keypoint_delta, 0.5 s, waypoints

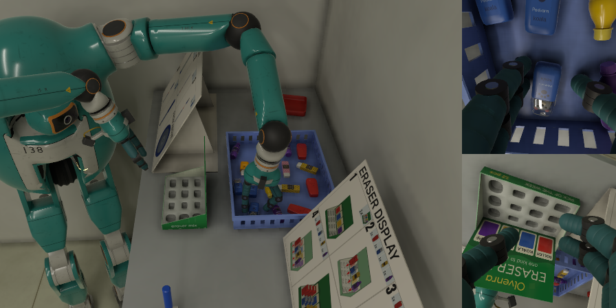R -214 712 810, 40 91 3, -39 14 91, 36, tips 0 -27 145, 12 26 146, -12 26 146. L 70 836 779, -17 99 3, 98 17 -10, 36, tips 0 38 144, 12 -15 157, -12 -16 157. Base. Camera 862, 1 65 76, 100 -2 0

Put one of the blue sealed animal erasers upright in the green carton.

R500500500502499496498500504t500500500i500500500m500500500 L500500500491499501508501499t500491501i500500500m500499500 B500500500
